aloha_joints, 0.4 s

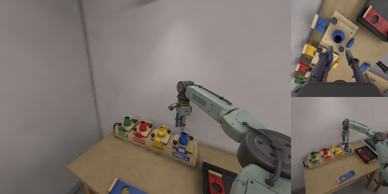R joints 30 116 -85 69 113 -103 102, 797 82 221, -1 0 -100, -86 -51 0, 37. Torso joints 594. Base. Camera 240 42 569, 85 43 -29, 45 -89 0
[0.528, 2.023, -1.484, 1.210, 1.980, -1.803, 1.781, 0.31, 0.594, 0.000, 0.000, 0.000]

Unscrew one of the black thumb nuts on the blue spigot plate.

[0.485, 2.050, -1.602, 1.004, 1.993, -1.795, 2.366, 0.31, 0.592, 0.000, 0.000, 0.000]
